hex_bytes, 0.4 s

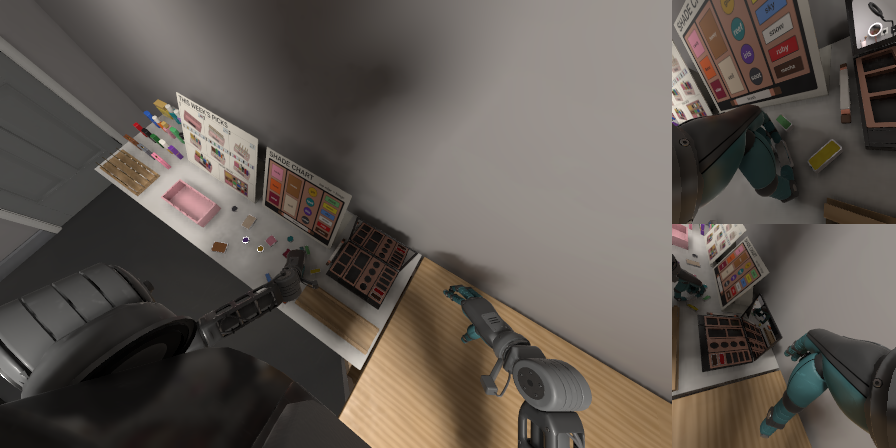R 317 633 -10, -1 100 1, -18 -1 98, 96, tips 15 -12 123, 21 106 124, 4 106 125, -13 107 122. L -135 899 176, 1 100 0, 5 0 -100, 23, tips 16 -20 107, 17 -73 107, 6 -44 72, -10 -41 64. Base. Head 35 69. Camera 897, 0 93 36, 100 0 0

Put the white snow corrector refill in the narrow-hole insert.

80080080080080080000080080080080080080080080080080080080090E84F7148437CA9F0EB080B7E07F280381F7F88007FF7DE8007FF7CD800800800800800
